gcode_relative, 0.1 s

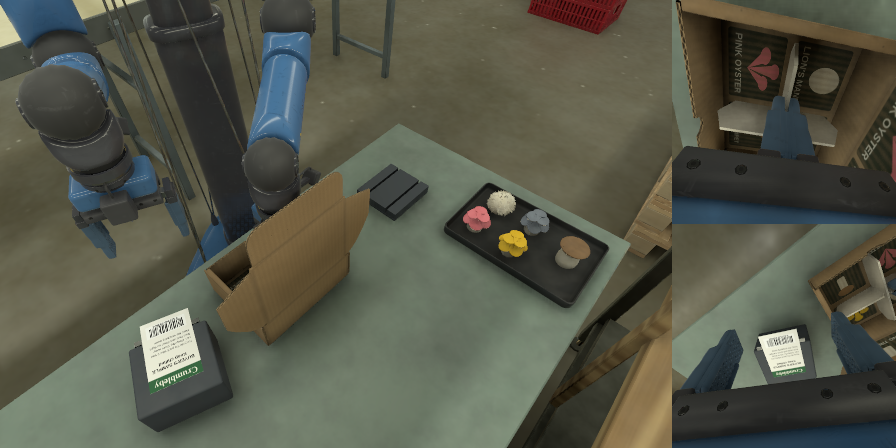R 464 -156 1021, 0 0 -100, 0 100 0, 94. L 482 42 882, -1 0 -100, 91 40 -1, 2. Base. Camera 907 -26 1476, -60 23 -77, 38 93 -2

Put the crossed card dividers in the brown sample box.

T2 G91 G1 X-0.8 Y0.2 Z-3.7 A0.0 B0.0 C0.0 S3.8
